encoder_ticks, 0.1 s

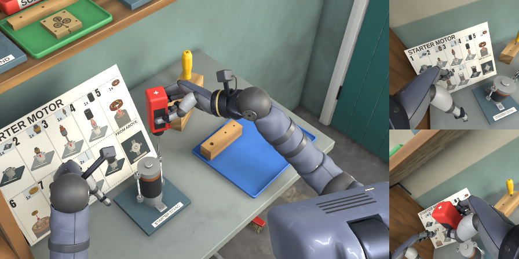R joints 49 18 -27 104 45 -64 79, 625 -6 332, 16 91 -38, 99 -17 0, 36, tips 15 19 125, 21 70 125, 4 70 125, -13 70 122, -28 66 109. L joints 41 23 -15 109 31 -97 48, 595 182 208, 9 -38 -92, -97 -24 0, 96, tips 15 12 123, 21 -106 124, 4 -106 125, -13 -107 122, -28 -104 102. Torso joints 736. Base. Camera -82 304 1145, 57 -33 -75, -49 -87 1
2604,2256,1742,3235,2555,1324,2948,36,15,19,125,21,70,125,4,70,125,-13,70,122,-28,66,109,2513,2313,1873,3293,2403,940,2596,96,15,12,123,21,-106,124,4,-106,125,-13,-107,122,-28,-104,102,736,0,0,2048

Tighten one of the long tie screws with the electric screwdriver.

2604,2256,1742,3234,2555,1324,2947,22,14,52,115,20,53,121,5,58,120,-12,66,120,-28,66,109,2513,2313,1873,3292,2403,940,2596,96,15,12,123,21,-106,124,4,-106,125,-13,-107,122,-28,-104,102,736,0,0,2048
